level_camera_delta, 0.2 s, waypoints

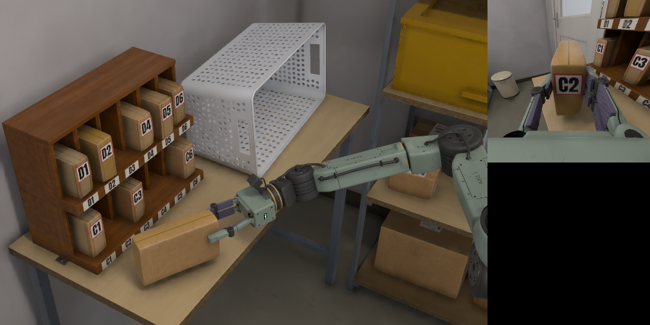R -71 939 1045, -86 14 -49, -50 0 87, 48. Base. Camera 1037, 0 59 81, 100 -1 0

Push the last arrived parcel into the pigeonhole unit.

R494498490500519501490
